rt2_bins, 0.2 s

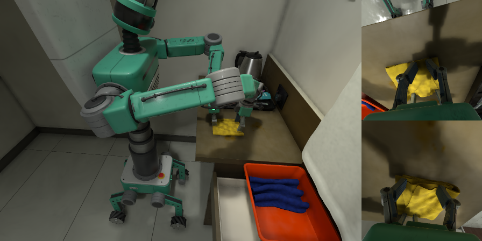R 526 32 784, -9 -2 -100, -1 -100 2, 76. L 402 46 788, 14 0 -99, 1 100 0, 21. Base. Camera 287 -686 1400, -7 76 -64, 100 8 -1

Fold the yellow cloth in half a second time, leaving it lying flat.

0 128 128 129 128 128 128 95 128 128 128 128 128 128 209 128 128 128
